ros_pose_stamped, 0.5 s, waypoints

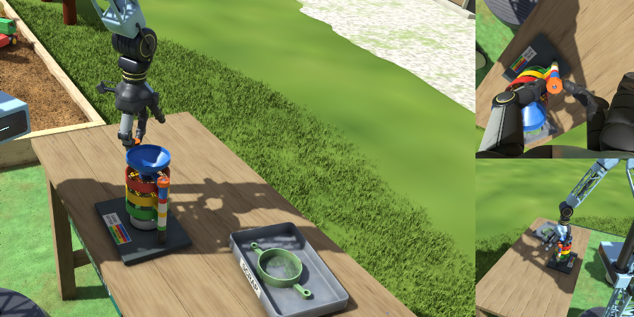R 305 451 983, 0 0 -100, -33 94 0, 28, tips 0 -27 176, 30 123 159, 0 25 178, -30 125 157. Base. Camera 1096 -392 1652, -41 75 -52, 83 54 12
pose: {position: {x: 0.3052, y: 0.4507, z: 0.9833}, orientation: {x: -0.169, y: 0.986, z: 0.000, w: 0.002}}
gripper: {position: 0.0284}
thumb: {thumb_x: 0.0000, thumb_y: -0.0272, thumb_z: 0.1760}
index: {index_x: 0.0303, index_y: 0.1229, index_z: 0.1587}
middle: {middle_x: 0.0000, middle_y: 0.0245, middle_z: 0.1784}
ring: {ring_x: -0.0303, ring_y: 0.1246, ring_z: 0.1571}
base: {forward: 0.0000, left: 0.0000, turn_left: 0.000}

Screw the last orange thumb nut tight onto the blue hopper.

pose: {position: {x: 0.3053, y: 0.4503, z: 0.9835}, orientation: {x: 0.351, y: 0.937, z: -0.002, w: 0.001}}
gripper: {position: 0.0091}
thumb: {thumb_x: 0.0000, thumb_y: -0.0122, thumb_z: 0.1706}
index: {index_x: 0.0303, index_y: 0.1138, index_z: 0.1658}
middle: {middle_x: 0.0000, middle_y: 0.0019, middle_z: 0.1694}
ring: {ring_x: -0.0303, ring_y: 0.1159, ring_z: 0.1642}
base: {forward: 0.0001, left: 0.0000, turn_left: 0.000}
